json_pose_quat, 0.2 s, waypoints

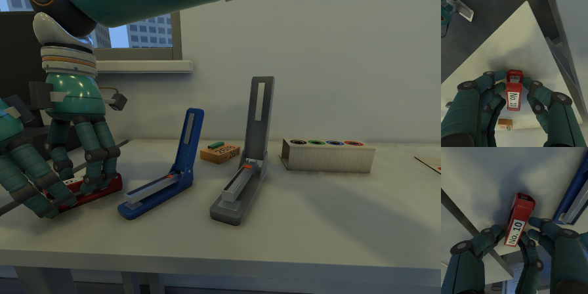R 495 110 36, -12 8 -99, -60 -80 1, 44, tips 0 -31 146, 12 31 146, -12 30 146. L 474 137 21, 14 -31 -94, 85 53 -5, 26, tips 0 21 145, 12 -21 147, -12 -22 146. Base. Head -15 18. Camera 182 -24 172, 92 -25 -31, -26 -97 0
{"right": {"position": [0.495, 0.110, 0.036], "rotation": [0.017, -0.945, 0.317, 0.072], "gripper": 0.044, "thumb": [0.000, -0.031, 0.146], "index": [0.012, 0.031, 0.146], "middle": [-0.012, 0.030, 0.146]}, "left": {"position": [0.474, 0.137, 0.021], "rotation": [0.140, 0.476, 0.862, -0.105], "gripper": 0.026, "thumb": [0.000, 0.021, 0.145], "index": [0.012, -0.021, 0.147], "middle": [-0.012, -0.022, 0.146]}, "base": [0.000, 0.000, 0.000], "head": [-0.263, 0.314]}

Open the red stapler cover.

{"right": {"gripper": 0.045, "thumb": [0.000, -0.032, 0.145]}, "left": {"position": [0.474, 0.137, 0.020], "gripper": 0.022, "thumb": [0.000, 0.019, 0.144], "index": [0.012, -0.019, 0.145], "middle": [-0.012, -0.021, 0.145]}}
